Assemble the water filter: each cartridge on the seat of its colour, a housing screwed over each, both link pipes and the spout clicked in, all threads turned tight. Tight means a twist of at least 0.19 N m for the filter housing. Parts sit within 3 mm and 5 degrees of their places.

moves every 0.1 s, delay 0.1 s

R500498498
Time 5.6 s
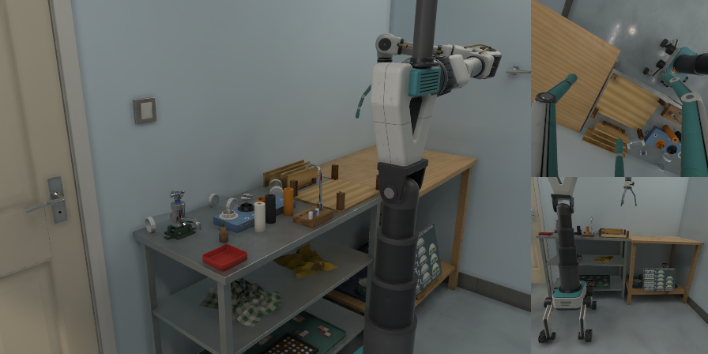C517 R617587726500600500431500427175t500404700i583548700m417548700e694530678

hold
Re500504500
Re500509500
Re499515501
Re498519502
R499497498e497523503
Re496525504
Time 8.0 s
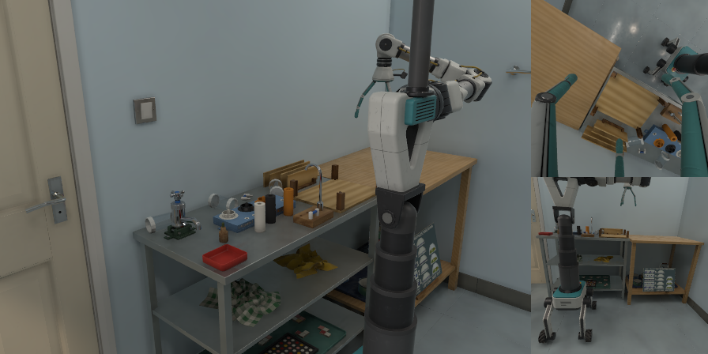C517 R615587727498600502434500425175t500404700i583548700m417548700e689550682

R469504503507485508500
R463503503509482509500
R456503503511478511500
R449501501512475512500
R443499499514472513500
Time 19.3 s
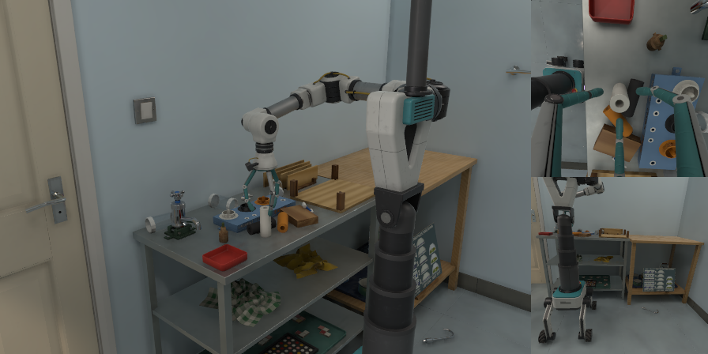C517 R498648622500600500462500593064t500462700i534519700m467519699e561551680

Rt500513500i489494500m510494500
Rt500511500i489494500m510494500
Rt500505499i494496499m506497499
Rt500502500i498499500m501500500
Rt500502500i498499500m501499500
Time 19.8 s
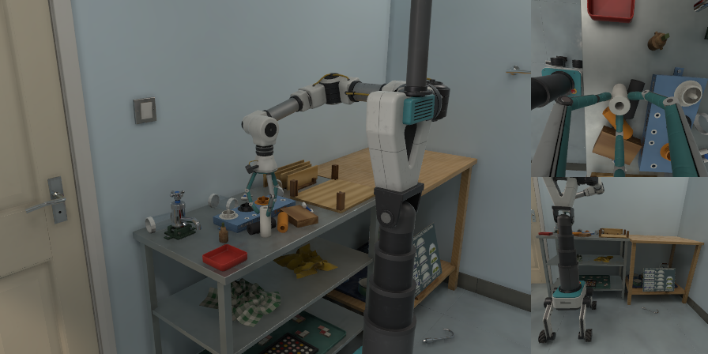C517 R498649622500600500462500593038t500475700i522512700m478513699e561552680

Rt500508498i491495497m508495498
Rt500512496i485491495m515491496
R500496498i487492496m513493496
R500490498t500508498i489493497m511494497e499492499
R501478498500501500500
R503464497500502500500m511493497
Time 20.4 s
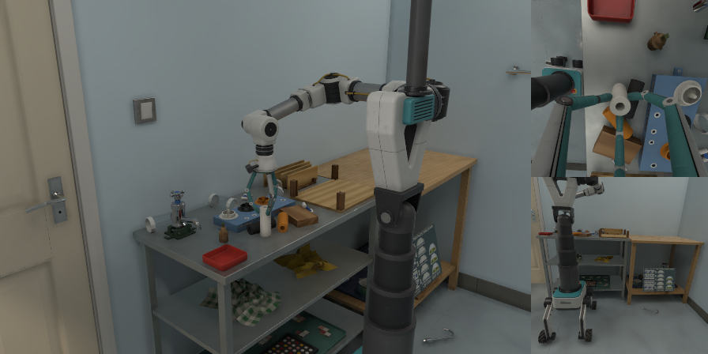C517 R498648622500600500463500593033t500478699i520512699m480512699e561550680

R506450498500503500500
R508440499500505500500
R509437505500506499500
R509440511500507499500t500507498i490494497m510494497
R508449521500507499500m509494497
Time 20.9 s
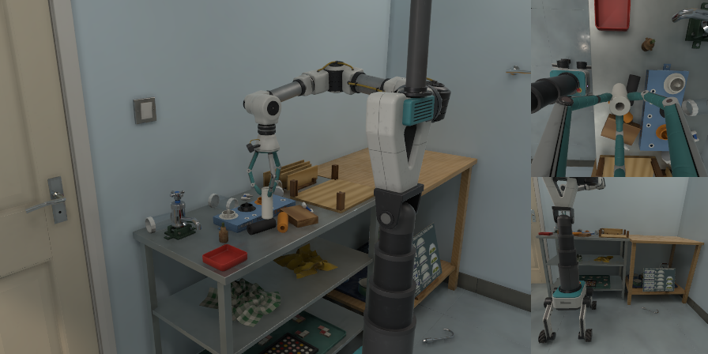C517 R500626623500600500468500595033t500478699i520512699m480512699e567538682

R506459531500507500500t500506499i491495497
R504471541500507500500
R501483550501507500500e526494516
R499496557501508499500e525500516
R496506562501508499500m509496497e522507515
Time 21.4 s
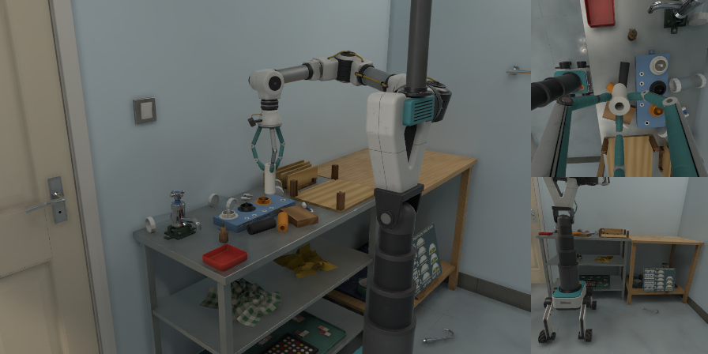C517 R502613639500600500478500598033t500477699i520511699m479511699e577533689

R493512564500508500500i492495498e519513514
R492517564500508500500t500506499i493496498m508496498e515516512
R490519564501507500500e513515510
R489521563501506500500t500505499m507496498
R489525559501506500500i494496498m506496498
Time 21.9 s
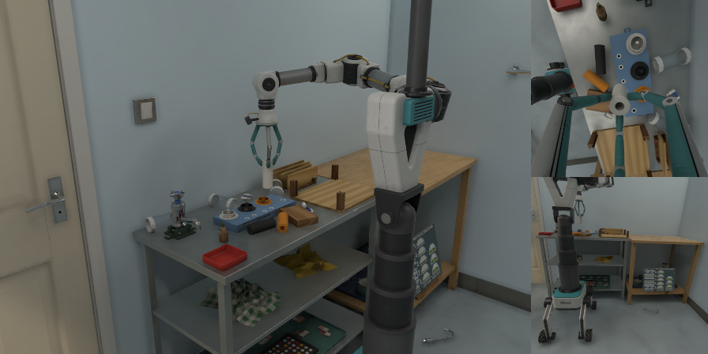C517 R499619666500600499489501599034t500477699i520512699m479512699e583538693

R490529554501505500500t500503499i495497499m505497499
R492529543501504501500i496497499
R495525528501503501500m504498499
R498518514
R499510505t500504499i495497498m505497498
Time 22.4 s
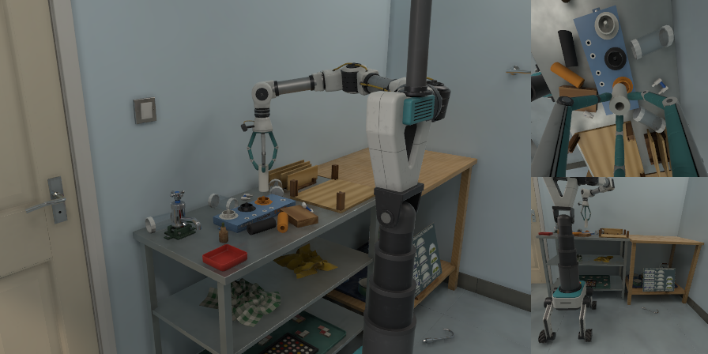C517 R495630685500600499495501600034t500477699i521512699m479512699e583546694

Ri494497498m506496498
Rt500505499
Rt500506499i492496498m508495498
Rt500507498i491495497m509495497
Rt500506498
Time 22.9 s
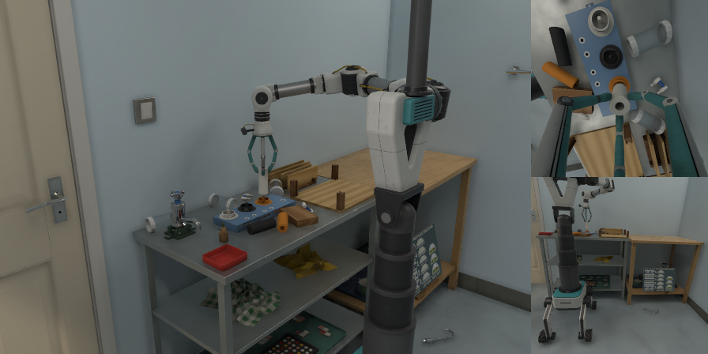C517 R495632686500600500496500600034t500478699i520512699m479512699e583546694

Ri493495498m508496498
Rt500505499
Rt500508498i490494497m510494497
Rt500509498i488493497m511493497
Ri488494497
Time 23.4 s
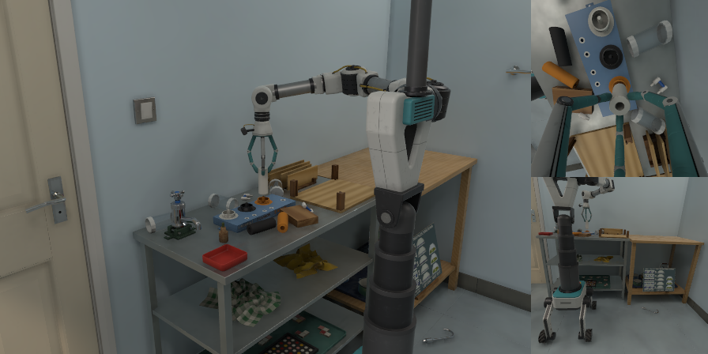C517 R495632686500600500496500600033t500478699i520511699m480512699e583546694

Rt500508498i489494497m510493497
R500505498501500499500t500507498i491495497m509494497
R500512498t500505499i492495498m508495498
R500520497i493496498
R500522498t500504499m507496498
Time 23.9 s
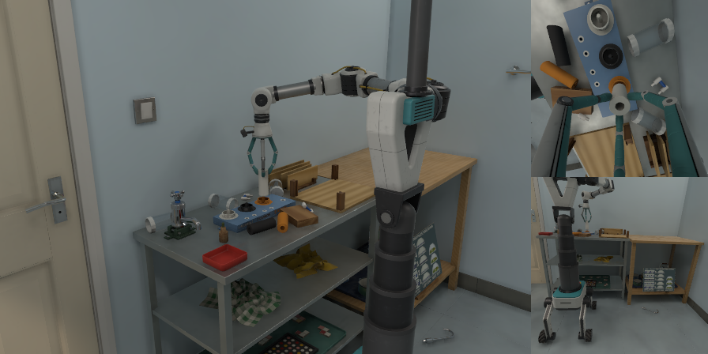C517 R495636686501600501496499600034t500477699i520512699m479512699e582548694

R500519498i494496498
R500514498t500504499i495496498m506497498
R500507498
Ri494496498m506496498
Rt500506499i492496498m507495498
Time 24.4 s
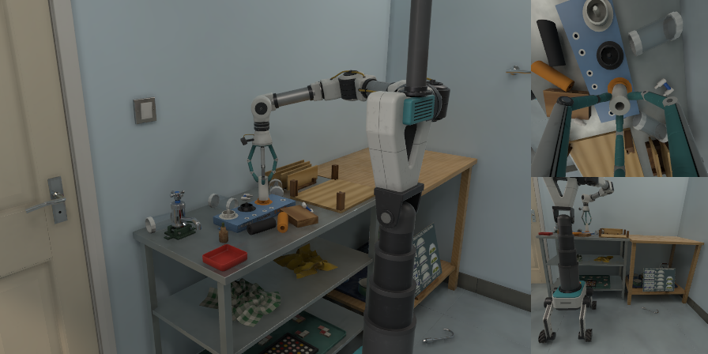C517 R495642686501600501496499600034t500477699i521511699m480512699e581551694

Rt500507498i491495497m509494497
Ri490495497
Rt500506498i491495497
Rt500503499i496498499m504497499
Rt500500501i501500500m500500501
R500494499t500499500m499501500
R500488499t500498500i502501500m499501500
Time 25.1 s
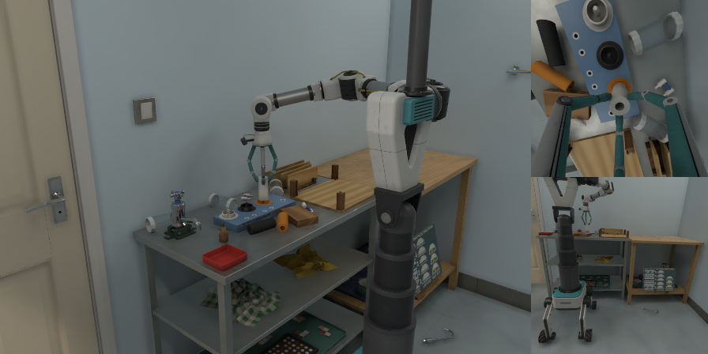C517 R495642686501600501496499600036t500476700i521512699m478513700e581551694

R500480498t500498499i502501500m498501499
R501473496500499500500t500497500i502501500m498501500
R503474487500496500500t500491500i507504500m493504500
R506483473500492500500t500486500i511507500m488507500
R510496458500486500500t500483500i515509500m485509500e501493501
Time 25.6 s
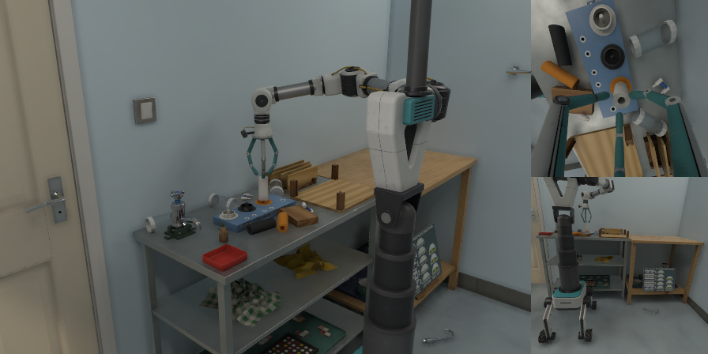C517 R496633683501600501492499600053t500466699i528516699m471517699e583547694

R513507445500481500500t500483500i516509500m484509500
R515514439499477500500t500483500i516509500m484509500
R515517438499477500500t500486500i513507500m487507500
R513516445499480500500
R510512457499486500500m497502500
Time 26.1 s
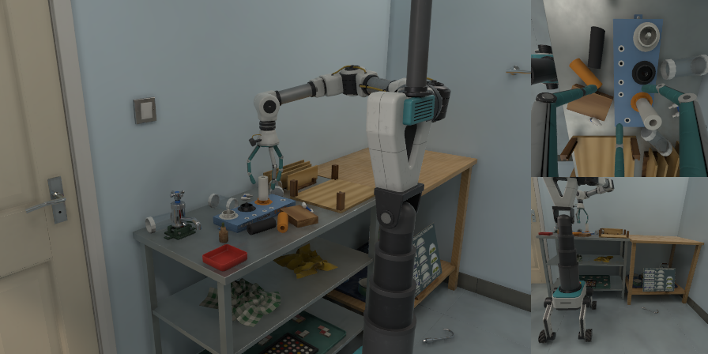C517 R501638660500600500463500593103t500442699i550529699m450529699e581547693

R506508473i501501500
R503503486
hold
hold
hold
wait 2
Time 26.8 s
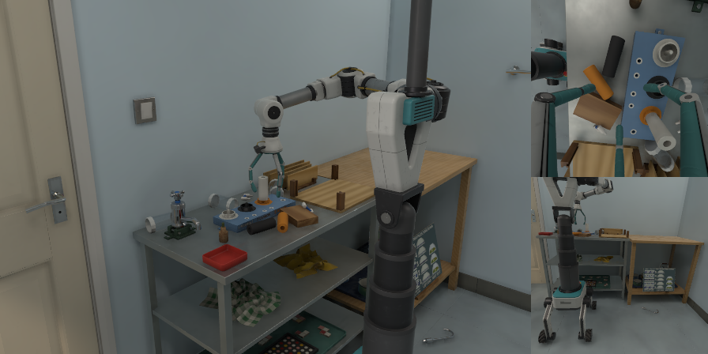C517 R503640653500600500457500590104t500442699i551529699m449529699e580548693

hold
R500494502
R498489507
R495485521
R492484535
R488486549
R487489556
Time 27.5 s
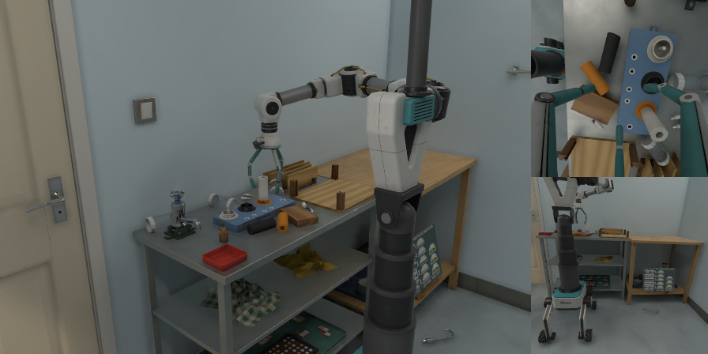C517 R501636661500600500457500590104t500442699i551529699m449529699e582547694

R487491557
R487493554
R490494543
R493496530
R496498516
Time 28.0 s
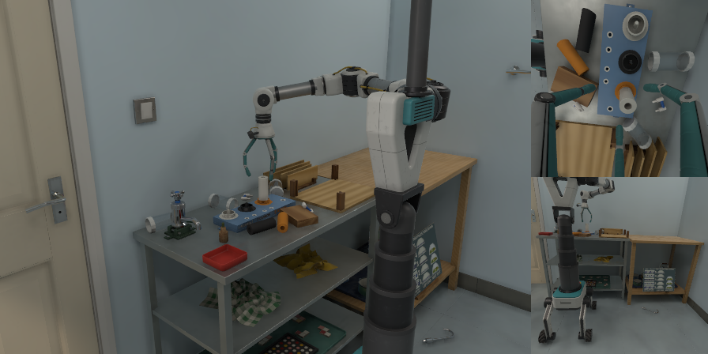C517 R496633683500600499457501590104t500442699i551529699m449529699e583548695

hold
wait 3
R500498498
hold
hold
R500504498t500506500i495497500m505497500e500501500
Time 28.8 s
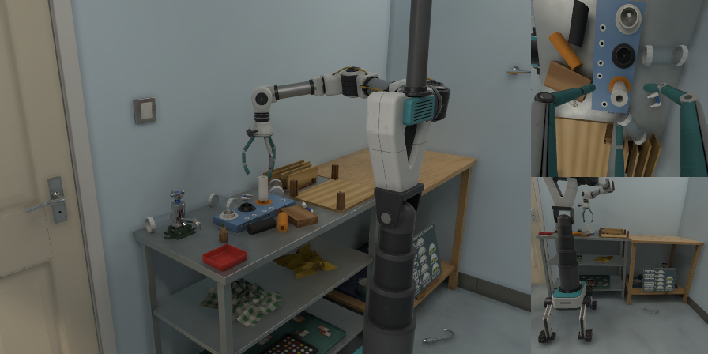C517 R495633686500600500457500590104t500442699i551529699m449529699e583548694

R500510498t500512500i490494500m510494500e499503499
R501517498501499500500t500513500i489494500m511494500
R500519498t500512500i489494500m511494500
R501519498t500512500i490494500m510494500
R500515499t500512500i490494500m510494500
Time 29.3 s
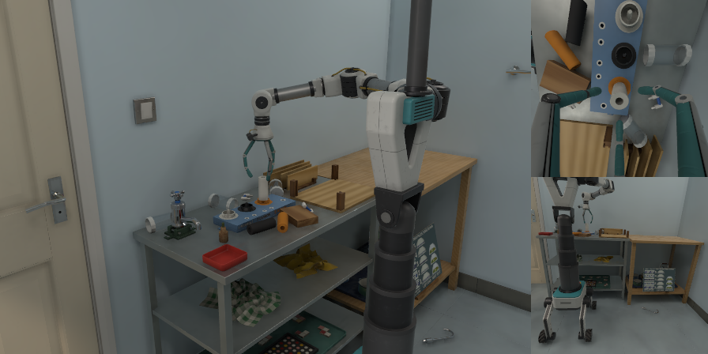C517 R495638686500600500457500590074t500457699i538522699m462522699e582550694

R500508499t500512500i490494500m510494500
Rt500512500i490494500m510494500
Rt500505500i490494500m510494500
Rt500504500i496498500m504498500
Rt500503500i496498500m504498500
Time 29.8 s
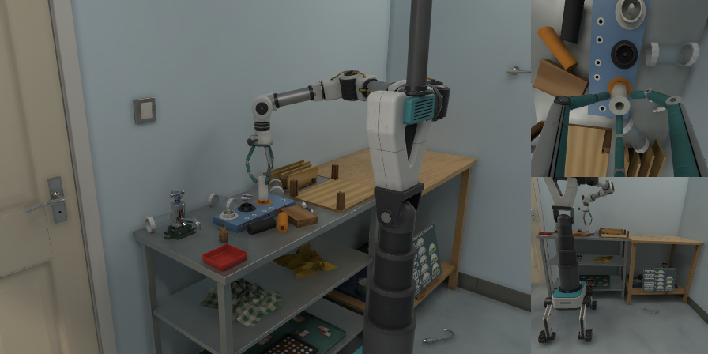C517 R495642686500600500457500590040t500473699i522513699m477513699e582551694

Rt500504499i496498499m504498499
Rt500501500i498499500m501499500
Rt500503499i496498499m504498499
R500495499t500508498i490494497m510494497
R500489499t500514496i483490494m517490494
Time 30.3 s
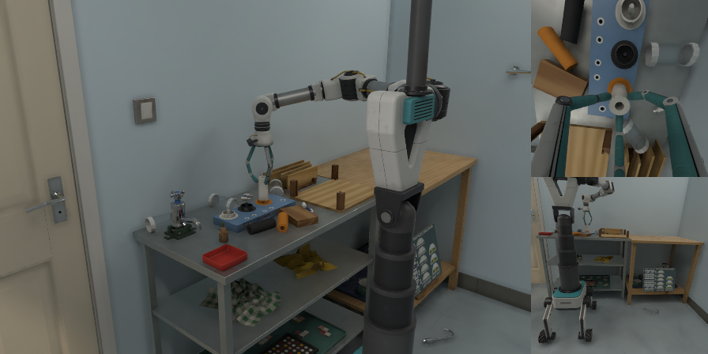C517 R495642686500600500457500590036t500476699i521512699m479512699e582551694

R499481498i483490494
R498474496
R492473488m516491495
R481477477
R469485464
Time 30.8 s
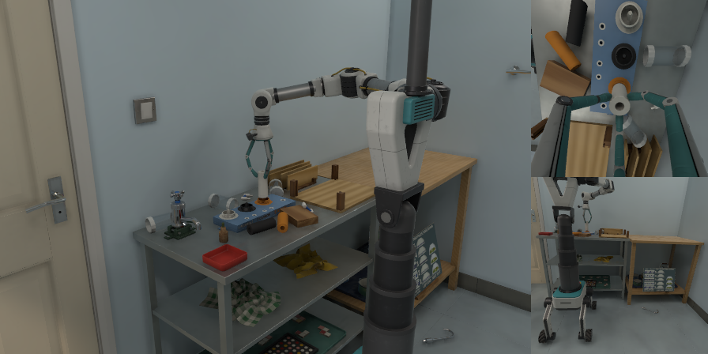C517 R494634684500600500457500590033t500478698i520512699m480512699e580547693

R459491454
R454496448500500500500
R453499446
R454501447
R455502449
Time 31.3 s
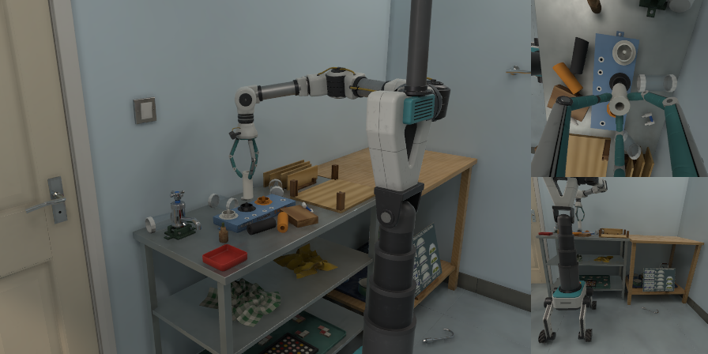C517 R477631666501600500457500590033t500478698i520512699m480512699e561548679

R462501456
R471500466
R482499478
hold
hold
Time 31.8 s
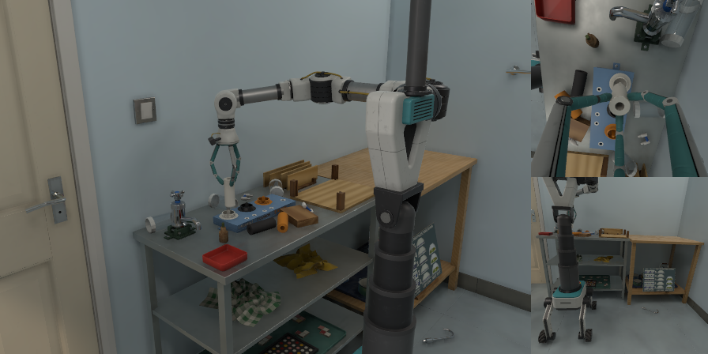C517 R463632651501600500457500590033t500478698i520512699m480512699e550550668

hold
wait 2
R500499498
hold
hold
R500506498
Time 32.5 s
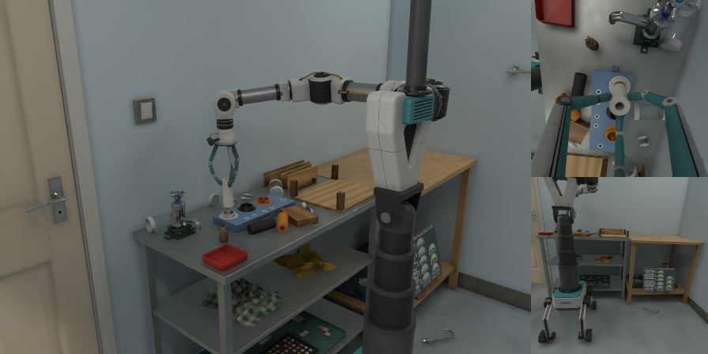C517 R463632650500600500457500590033t500478698i520512699m480512699e550550668

R500513498501500500500
R500521498
R500523498
R500520498
R500515498
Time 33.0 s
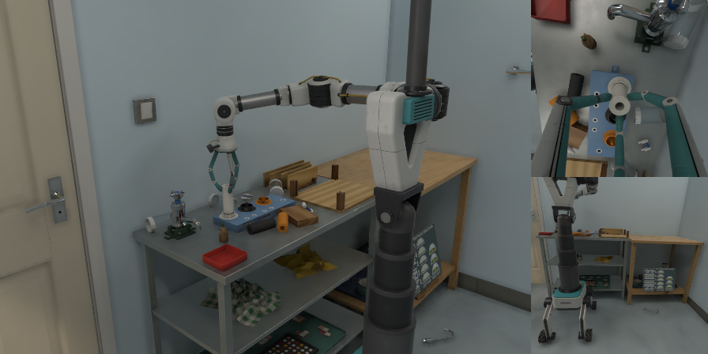C517 R463640650500600501457499590033t500478698i520512699m480512699e550554667

hold
R500503498
hold
hold
Rt500511497i485489494m517491494
Rt500509498i488492496m513493496
